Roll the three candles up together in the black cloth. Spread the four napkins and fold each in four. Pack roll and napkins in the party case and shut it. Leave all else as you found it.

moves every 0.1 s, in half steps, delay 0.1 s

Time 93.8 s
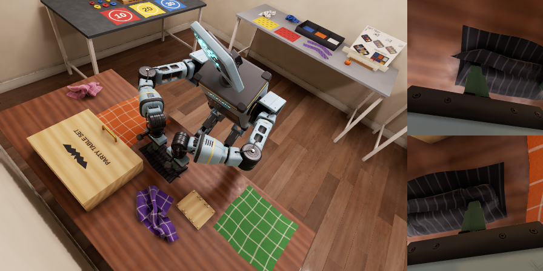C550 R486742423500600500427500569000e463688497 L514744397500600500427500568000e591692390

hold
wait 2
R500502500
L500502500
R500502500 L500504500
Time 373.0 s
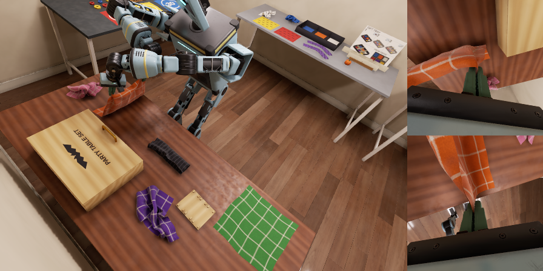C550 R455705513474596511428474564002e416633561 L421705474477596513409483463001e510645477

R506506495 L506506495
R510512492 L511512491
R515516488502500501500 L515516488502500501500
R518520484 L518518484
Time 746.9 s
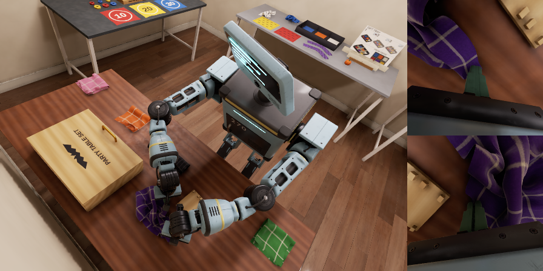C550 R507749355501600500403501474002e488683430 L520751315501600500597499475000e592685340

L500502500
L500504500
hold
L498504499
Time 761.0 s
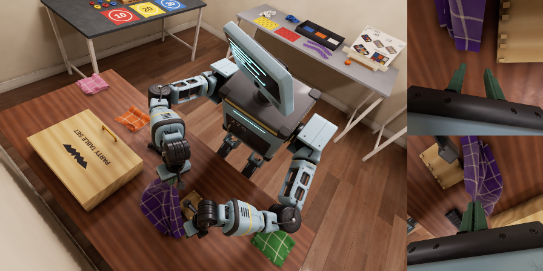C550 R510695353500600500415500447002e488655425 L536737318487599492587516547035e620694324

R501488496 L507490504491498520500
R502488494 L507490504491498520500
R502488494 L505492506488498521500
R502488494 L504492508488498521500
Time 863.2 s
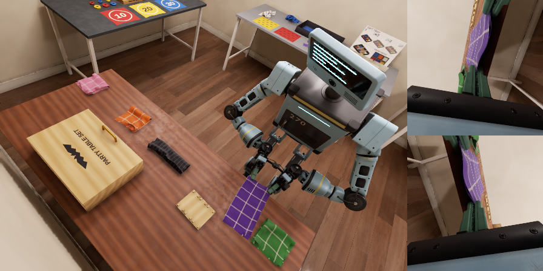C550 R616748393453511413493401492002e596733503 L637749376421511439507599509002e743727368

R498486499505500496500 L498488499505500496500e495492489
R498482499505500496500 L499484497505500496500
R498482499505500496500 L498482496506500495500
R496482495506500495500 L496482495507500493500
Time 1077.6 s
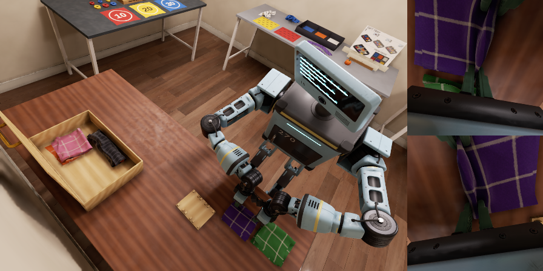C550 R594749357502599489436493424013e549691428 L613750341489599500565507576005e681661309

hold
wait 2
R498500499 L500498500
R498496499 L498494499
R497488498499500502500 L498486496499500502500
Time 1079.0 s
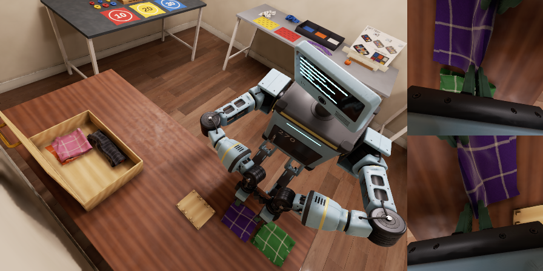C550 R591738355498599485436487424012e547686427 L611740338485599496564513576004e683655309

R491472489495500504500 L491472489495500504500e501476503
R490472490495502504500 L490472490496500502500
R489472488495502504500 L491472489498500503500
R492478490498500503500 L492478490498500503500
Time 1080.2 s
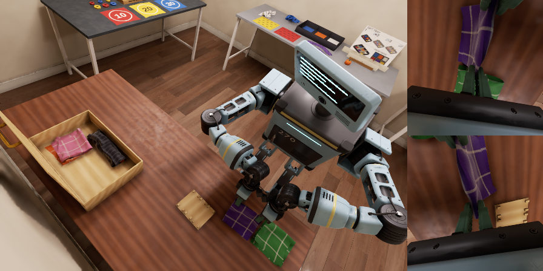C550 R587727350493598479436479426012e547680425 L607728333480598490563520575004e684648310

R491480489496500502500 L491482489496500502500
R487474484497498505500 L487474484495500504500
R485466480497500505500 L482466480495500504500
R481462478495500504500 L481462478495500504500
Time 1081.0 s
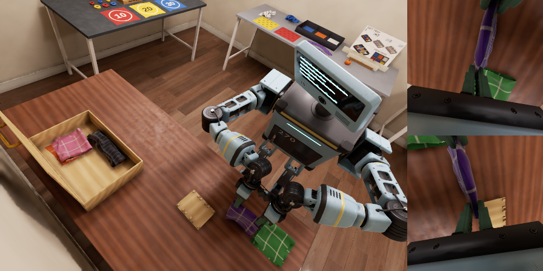C550 R581714342488595472438471427012e546674423 L600715325475595483562529573004e685642311

R480458477494500505500 L480460477495502504500
R480460477495500504500 L480460477497500505500
R480460477495500504500 L480460477497500505500
R481460478495500504500 L482460476495500504500
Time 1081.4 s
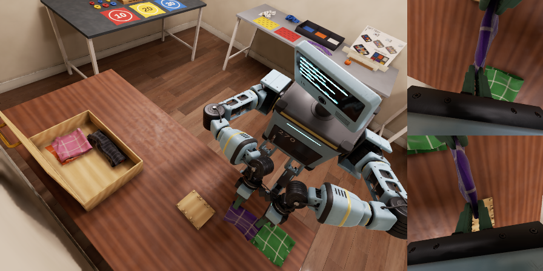C550 R576704337485593468439465428012e547667421 L596705320472594480561533572004e685638312

R481460478 L481460478495500504500
R480458477496500502500 L481458478495500504500
R480458477495500504500 L480458477495500504500
R480458477494500505500 L480460479495500504500e493480510
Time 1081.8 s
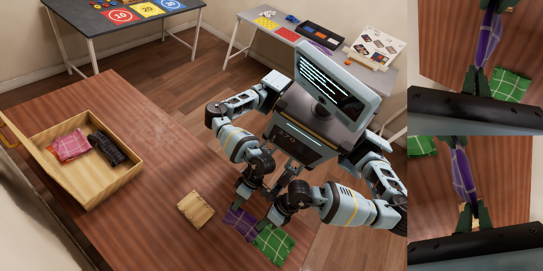C550 R572696332483592466440463429012e548663419 L592698315469593478560537571004e684637312

R484464482 L484466482
R486470485498500503500 L485470483496500502500
R489478488 L489478488
R494486491499500502500 L493486493499500502500
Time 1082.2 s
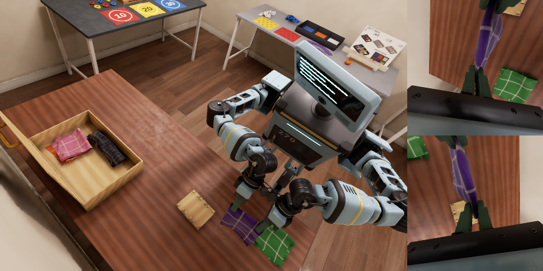C550 R569688328481591463441459430012e549659417 L589690311468591475560540570004e683633314

R496494495 L496494495
R498498499
hold
hold
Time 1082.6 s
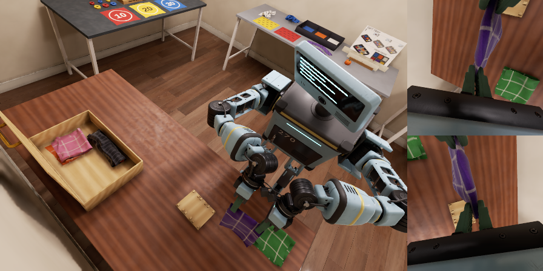C550 R568687328480591463441459430012e550658417 L588689310467591475559540570004e682633314

hold
hold
hold
hold
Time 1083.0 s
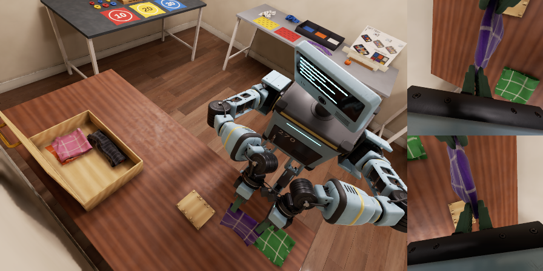C550 R568687328480591463441459430012e550658417 L588689311467591475559540570004e682633314

B500498500
B501496500
B502494500
B502491500
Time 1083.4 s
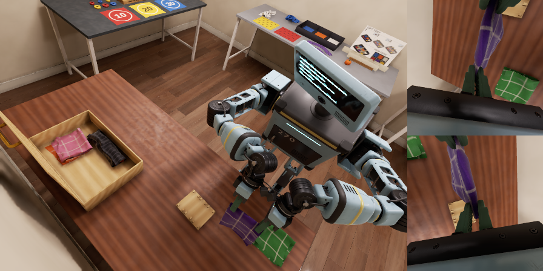C550 R567687328480591463441459430012e548658417 L587689311467591475559540570004e681633315

B502489500
B503487500
B503485500
B504483500
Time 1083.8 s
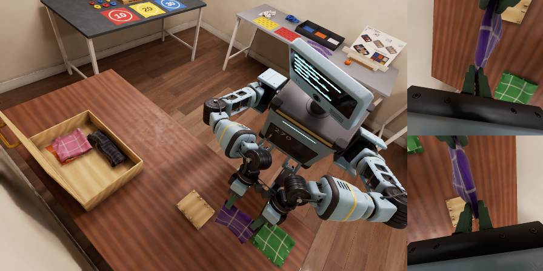C550 R563687331480591463441459430012e545658419 L582689313467591475559540570004e677633317

B504481499
B504479499
B505477500
B506475500
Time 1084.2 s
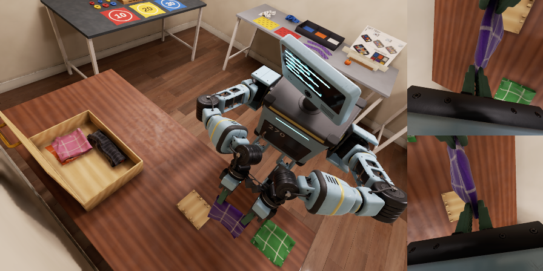C550 R555687335480591463441459430012e538658423 L574689318467591475560540570004e670633321

B506473500
B506472499
B506470499
B507469500
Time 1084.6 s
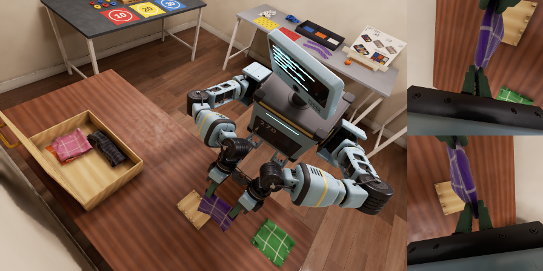C550 R544687341480591463441459430012e527658429 L563689323467591475560540569004e659633326

B507467500
B507466500
B508465499
B508464499
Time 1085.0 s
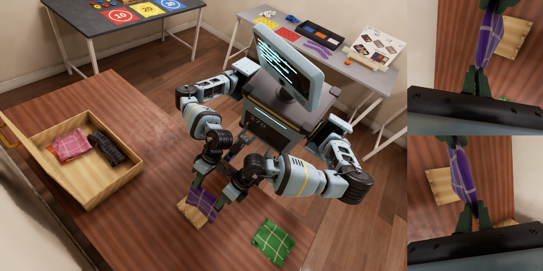C550 R531687348480591463441459430012e515658436 L550689330467591475560540569004e647633333

B508463499
B508462500
B508461500
B509461500
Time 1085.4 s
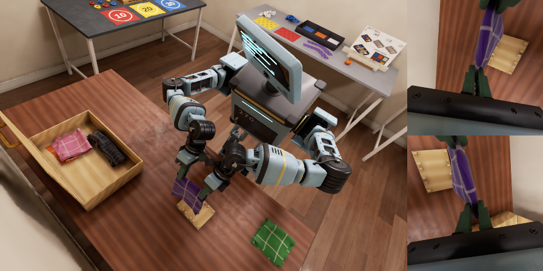C550 R516687356480591463441459430012e500658444 L535689338467591475560540569004e632633341

B509461499
L500500500 B509460499
B509459500
B509459500
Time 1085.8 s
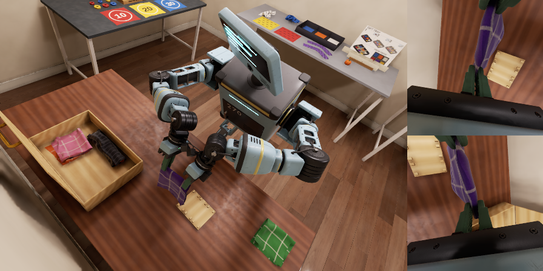C550 R500687364480591463441459431012e484658452 L520689347467591475560540569004e616633349

B508459499
B508460499
B509460500
B509460500
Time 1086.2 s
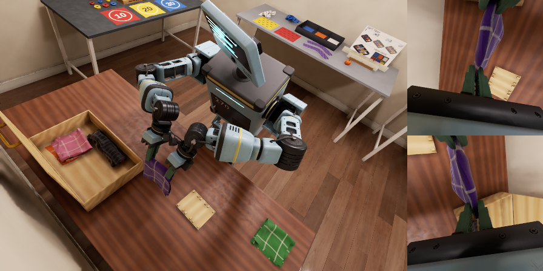C550 R484687373480591463441459431012e468658461 L504689356467591475560540569004e600633358

B509460499
B508461499
B508462500
B508463500
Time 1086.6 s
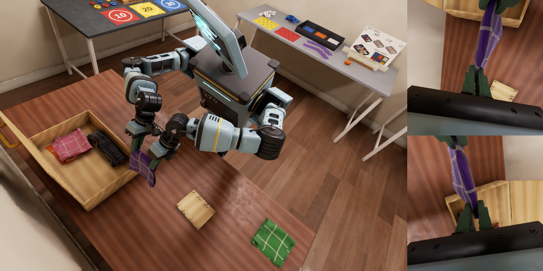C550 R468687382480591463441459431012e453658470 L488689364467591475560540569004e584633366

B508465499
B508465499
B507466500
B507468500
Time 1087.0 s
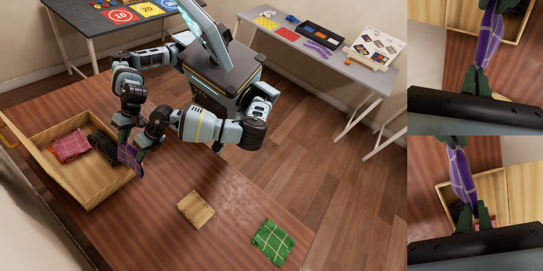C550 R452687390480591463441459431012e435658479 L472689373467591475560540569004e566633376

B507469499
B506471499
B506472500
B506474500
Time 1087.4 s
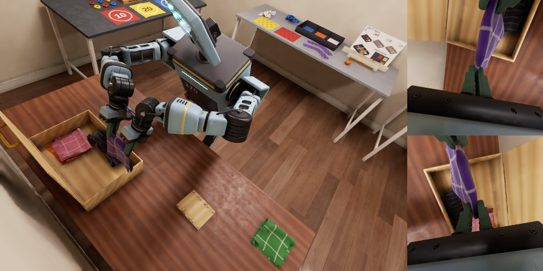C550 R441687397480591463440459431012e424658486 L460689379467591475560540569004e555633382

B505476500
B505477500
B505479500
B504482499
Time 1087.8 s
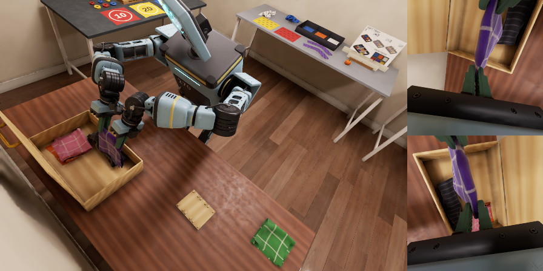C550 R432687401480591463440459431012e414658491 L451689384467591475560540569004e546633387

B503484499
B503485500
B503487500
B502490500
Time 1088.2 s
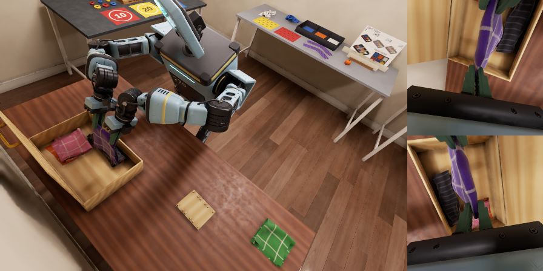C550 R426687404480591463440459431012e410658493 L446689387467591475560540569004e541633389

B502492500
B501494500
B501496500
hold
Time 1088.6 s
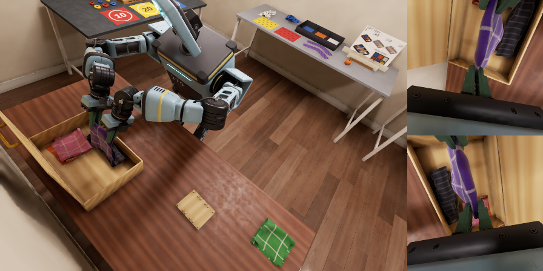C550 R423687406480591463440459431012e406658495 L443689389467591476560540569004e537633391

hold
hold
hold
hold
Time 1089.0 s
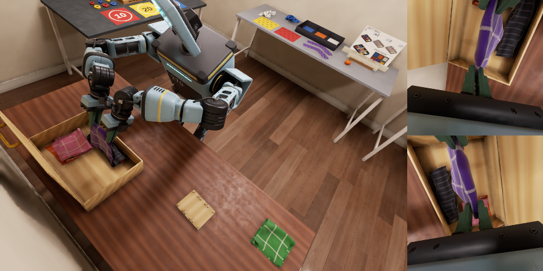C550 R423687406480591463440459431012e406658495 L443689389467591476560540569004e537633391

hold
R498502496 L498502496
R496504492499500502500 L496502492499500502500
R490506486 L490506486498500503500
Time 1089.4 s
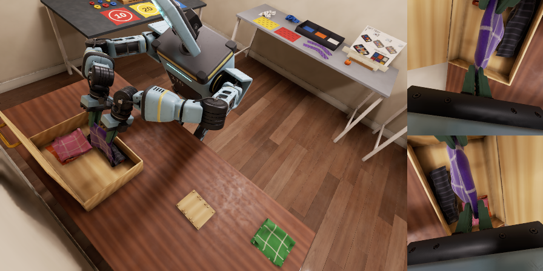C550 R423688405479591463441459431012e406658495 L442689388467591475560541569004e537634391

R486508481496500502500 L486508481496500502500
R481510475495500504500 L482510476495500504500
R477512473495500504500 L480510472495498504500
R479512471495500504500 L480510469494498505500
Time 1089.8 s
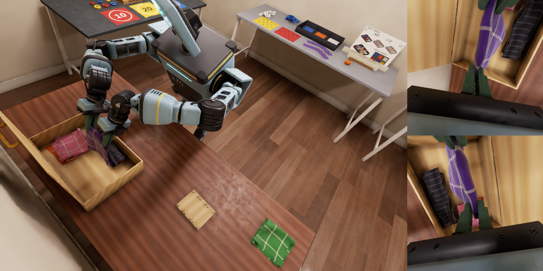C550 R419690400478589461441455432012e408660493 L439691383465589472559544568004e535636391

R477512470494498505500 L479512471494500505500
R477512470494498505500 L479512471495500504500
R477512470495500504500 L477512470495500504500
R477512470495500504500 L478512468494498505500e482508505
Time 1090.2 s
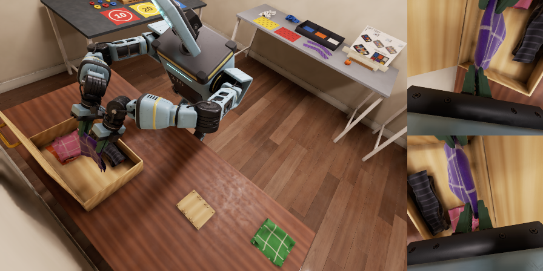C550 R415692395475587457443451433012e409661492 L434694378462587469557548566004e533638391

R480510469494500505500 L480512469494498505500
R479510471494500505500 L479510471494500505500
R477514473495500504500 L480514472494500505500
R479518474494500505500 L480516472494500505500
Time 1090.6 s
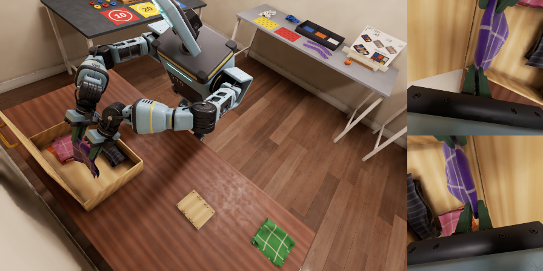C550 R410695388473585454445447435012e412662489 L430697371459585466555553564004e529641392

R479520474494500505500 L479518474494500505500
R481522475494500505500 L481522475494500505500
R481522478493500507500 L481524478493500507500
R483526479493500507500 L483526479493498507500
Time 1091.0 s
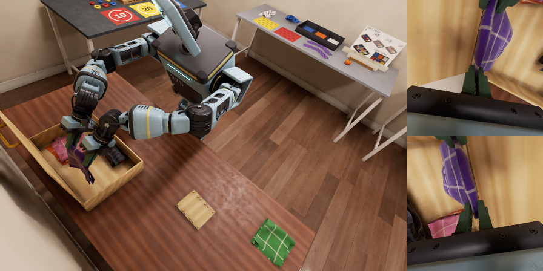C550 R405700382469581450447441438012e415665486 L425702365455581461553559562004e526646393

R482526480494500505500 L483524479494498505500
R485522483494500505500 L484522482494500505500
R488518485494500505500 L486518485494500505500
R491514489 L491512489e489504505
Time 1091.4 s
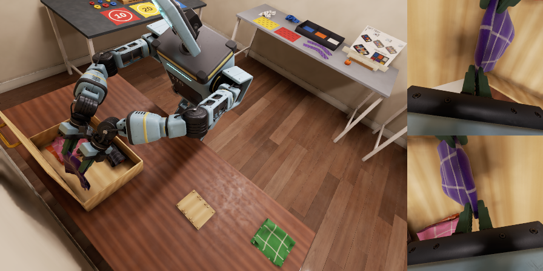C550 R402705378466577447450437441012e416668485 L422706361453577458550563559004e524650394

R495508494 L496508492499500502500
R497502498497500501500
L500502500
R500500500500500500500
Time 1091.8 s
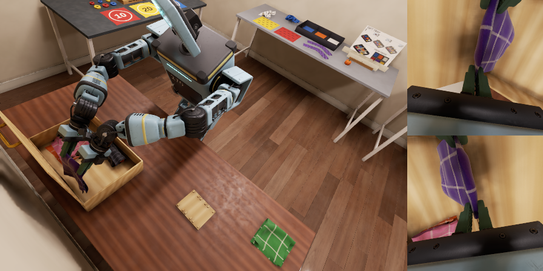C550 R401706377465576445450435442012e417669484 L421708360452576457549564559004e523651394

hold
hold
hold
hold
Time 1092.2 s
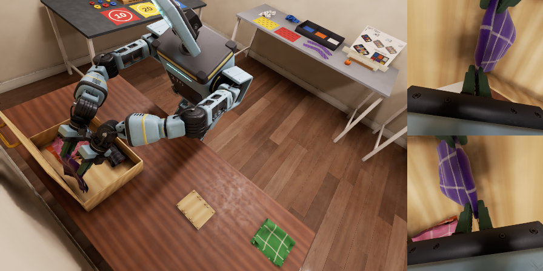C550 R401706377465576445450436442012e417669484 L421708360452576457549564559004e523651394

hold
hold
hold
hold
R497502498 L497502498497500501500
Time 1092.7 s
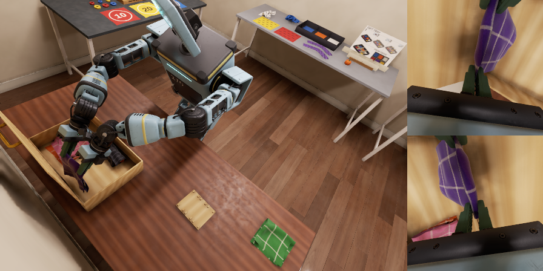C550 R401706377465576445450436442012e417669484 L421708360452577457549564559004e523651394

R495506497499500502500 L495506494
R493510493 L494510491497500501500
R492512490498498503500 L492512490498500503500
R492512487 L492514487496500502500
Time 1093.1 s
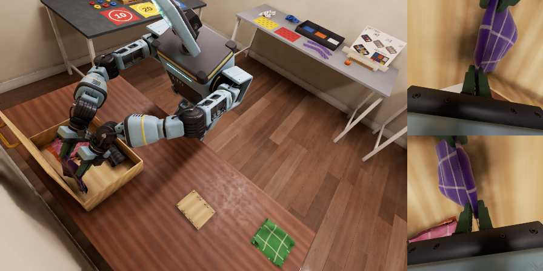C550 R400708376465576445451435442012e418670484 L420709359451575456549565558004e522652395

R491514489498500503500 L492514487496500502500
R491516492 L493514493496502502500
R495518494497500501500 L495518494
R498516496497500501500 L496518495499500502500
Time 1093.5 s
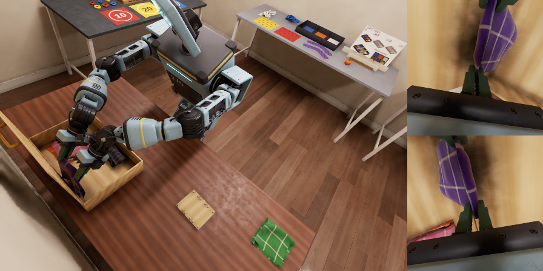C550 R398711373464574443452433443012e420672482 L418713356450574454548567556004e520655395

R498516499498500503500e499502502 L498516499498500503500
R503514502 L503514502
R507510507 L507510507
R510508514 L509506511
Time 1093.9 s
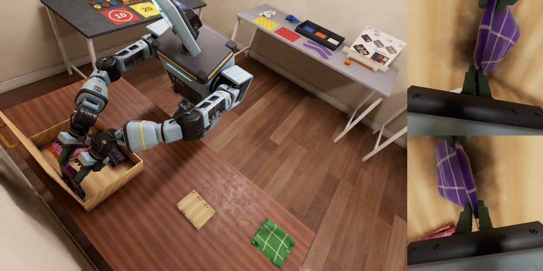C550 R399714374462573443453432444012e419673483 L419716357449572454548569555004e520657395

R512506515 L513504513499500502500
R512506515497500501500 L514504515
R514506515 L514506515
R512506515 L512506515
